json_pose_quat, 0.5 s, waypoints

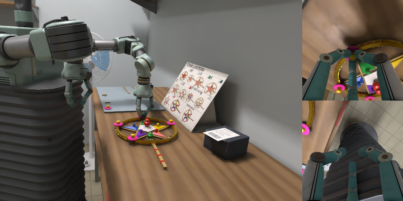R 266 -61 149, 0 0 -100, -89 -46 0, 31, tips 0 -24 147, 20 12 146, -21 12 146. L 471 200 38, 1 0 -100, 96 29 0, 10, tips 0 12 146, 11 -6 146, -12 -7 145. Base. Camera 698 -838 418, -17 94 -28, 98 19 6
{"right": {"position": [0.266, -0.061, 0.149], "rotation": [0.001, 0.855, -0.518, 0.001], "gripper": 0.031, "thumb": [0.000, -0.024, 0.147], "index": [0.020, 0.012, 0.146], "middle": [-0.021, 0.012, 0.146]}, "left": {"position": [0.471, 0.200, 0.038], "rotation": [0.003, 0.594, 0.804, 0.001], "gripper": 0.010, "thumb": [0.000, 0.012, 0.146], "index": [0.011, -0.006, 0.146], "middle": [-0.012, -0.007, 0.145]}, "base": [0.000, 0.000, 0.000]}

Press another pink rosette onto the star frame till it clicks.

{"right": {"position": [0.267, -0.061, 0.149], "rotation": [0.001, 0.855, -0.519, 0.001], "middle": [-0.020, 0.012, 0.146]}, "left": {"position": [0.471, 0.200, 0.036], "rotation": [-0.001, 0.591, 0.807, -0.001], "gripper": 0.000, "thumb": [0.000, 0.001, 0.140], "index": [-0.004, 0.002, 0.137], "middle": [0.003, 0.003, 0.137]}}
